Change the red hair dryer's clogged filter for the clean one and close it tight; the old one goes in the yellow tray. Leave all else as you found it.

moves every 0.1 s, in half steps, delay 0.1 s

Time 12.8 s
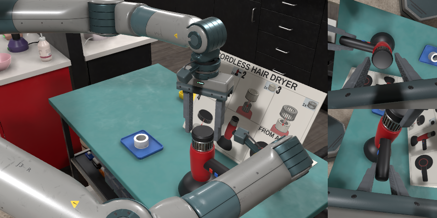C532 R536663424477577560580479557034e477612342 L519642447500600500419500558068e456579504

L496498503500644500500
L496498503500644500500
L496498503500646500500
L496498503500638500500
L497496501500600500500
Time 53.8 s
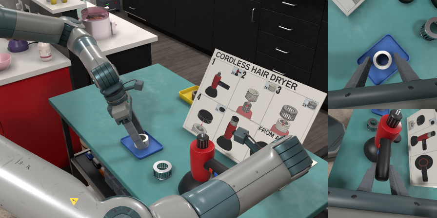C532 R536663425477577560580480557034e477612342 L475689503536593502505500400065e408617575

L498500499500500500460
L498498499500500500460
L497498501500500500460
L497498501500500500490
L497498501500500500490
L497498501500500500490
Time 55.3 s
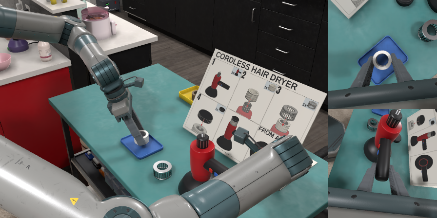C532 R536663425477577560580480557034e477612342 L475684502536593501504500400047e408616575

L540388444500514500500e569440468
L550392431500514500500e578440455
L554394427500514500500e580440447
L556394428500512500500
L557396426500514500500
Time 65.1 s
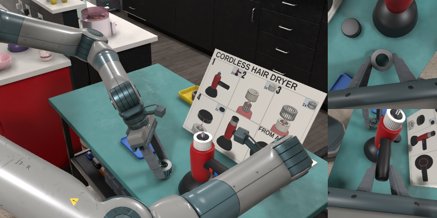C532 R536663424478577560580480556034e477612342 L493688466537593492480500402056e431619548

L502370496e528428508
L505358496500504500500e530418507
L506354492500504500500
L509354491
L516358486500504500500
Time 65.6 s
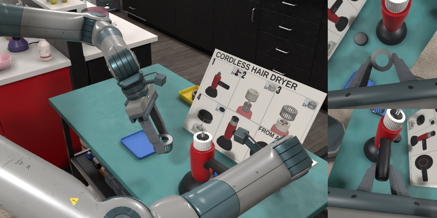C532 R536663424478577560580480556034e477612342 L494662465537593491478500402056e436605550

L527362478500504500500
L548378464500506500500
L570400449
L591434435500504500500
L601466429500504500500
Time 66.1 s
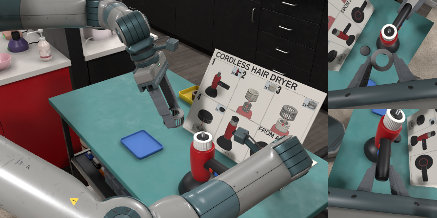C532 R536663424478577560580480556034e477612342 L503638459536593490475500403056e444589543

L593494434
L575510447499504497500
L546518468
L522520484
L506520497
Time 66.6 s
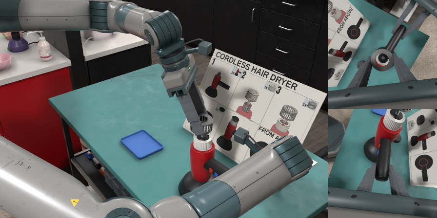C532 R536663424477577560580480556034e477612342 L520637447535593490473500404056e451585526

L500516500
L499510502
hold
hold
hold
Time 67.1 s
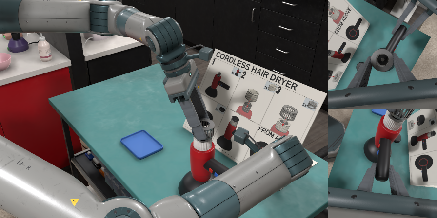C532 R536663424478577560580480556034e477612342 L520640447536593489472500404056e451587526

hold
L497500501
L497504501
L497508501
L497510501
L496512503
L496512503
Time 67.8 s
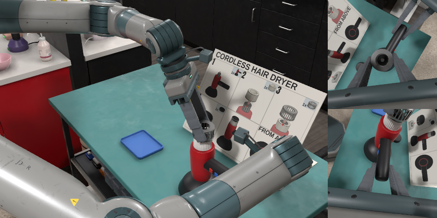C532 R536663424478577560580480556034e477612342 L520642447536593489472500404056e451588526

L496514503
L497514501
L497514501
L497512501
L497512501
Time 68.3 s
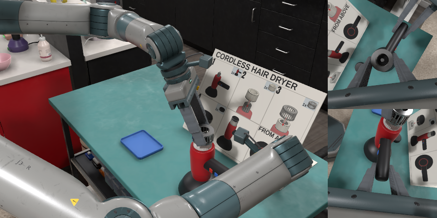C532 R536663424478577560580480556034e477612342 L520645447536593489472500404056e450590526

L497512501
L497512501
L497512501
L497512501
L496514503
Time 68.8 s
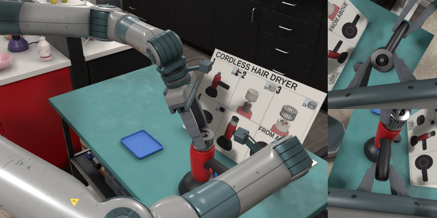C532 R536663424478577560580480556034e477612342 L520648447536593489472500404056e450592526

L496510503
L496506503
hold
hold
L497500501500500500518
hold
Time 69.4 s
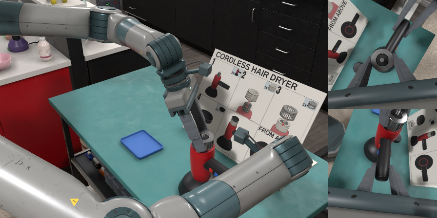C532 R536663424478577560580480556034e477612342 L520649447536593489472500404056e450593526

hold
hold
L497490501
L497478501
L497458501
L497436501
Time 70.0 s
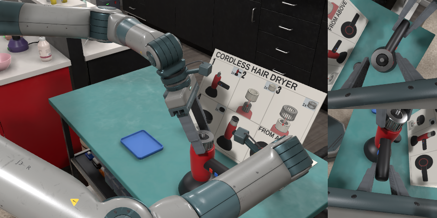C532 R536663424478577560580480556034e477612342 L520649447536593489472500404074e450593526

L497428510499492502508
L499432524497478505500
L503452547495464509500
L505470568494456511500
L507490581494454512500
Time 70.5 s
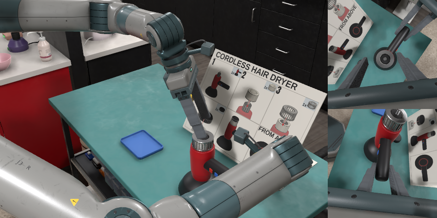C532 R536663424478577560580480556034e477612342 L520637450535593492482498402082e451586526

L506502587495454513500
L507512582495454513500
L505518577495454513500
L504526570494454512500
L503534563494454511500
